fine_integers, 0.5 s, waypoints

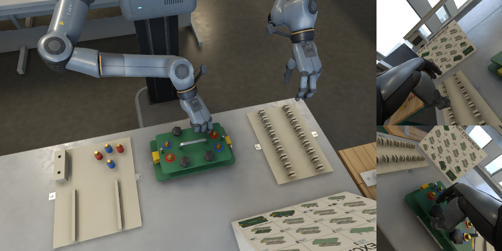R 541 44 94, -1 0 -100, 95 31 -1, 27, tips 16 17 123, 26 76 125, 6 43 74, -13 40 66. L 558 339 239, 18 0 -98, -98 0 -18, 67, tips 16 -5 124, 27 -88 125, 6 -88 125, -13 -40 67. Base. Camera 941 -112 803, -50 14 -86, 25 97 2
54112,4395,9422,-18407,-25424,86,2650,1629,1654,12340,2617,7584,12485,560,4324,7418,-1311,4009,6597,55802,33899,23926,-21299,21237,-1945,6700,1647,-476,12358,2734,-8827,12481,560,-8825,12468,-1312,-4039,6668,0,0,0

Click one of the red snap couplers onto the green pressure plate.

54158,3764,13022,-18404,-25426,87,2647,1640,1613,12404,2640,7586,12505,560,4328,7476,-1314,3993,6651,55733,33956,23902,-21297,21236,-1940,6705,1660,-485,12361,2748,-8832,12477,560,-8845,12470,-1314,-4039,6677,12,0,-2
